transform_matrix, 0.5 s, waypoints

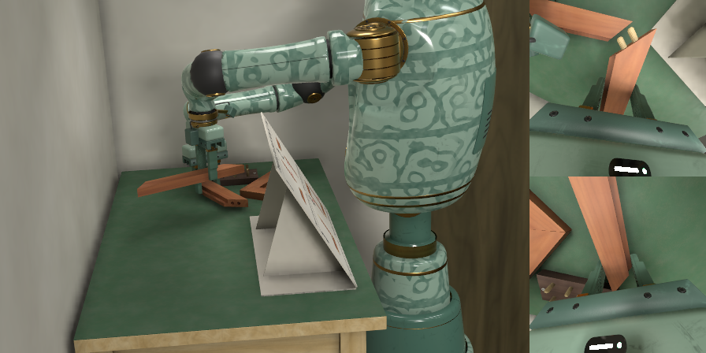R 546 -78 26, -1 -1 -100, 63 78 -1, 44. L 475 80 124, 0 0 -100, -76 65 0, 44. Base. Camera -268 1816 765, 31 -89 -33, -95 -31 -5
right matrix: -0.777 0.629 -0.006 0.546 0.629 0.777 -0.009 -0.078 -0.001 -0.011 -1.000 0.026; gripper: 0.044
left matrix: -0.652 -0.759 0.000 0.475 -0.759 0.652 0.003 0.080 -0.002 0.002 -1.000 0.124; gripper: 0.044
base: 0.000 0.000 0.000

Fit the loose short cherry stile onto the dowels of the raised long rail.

right matrix: -0.779 0.627 -0.005 0.546 0.627 0.779 -0.006 -0.078 0.000 -0.008 -1.000 0.025; gripper: 0.035
left matrix: -0.623 -0.783 0.005 0.475 -0.783 0.623 -0.002 0.089 -0.001 -0.005 -1.000 0.040; gripper: 0.034
base: 0.000 0.000 -0.001
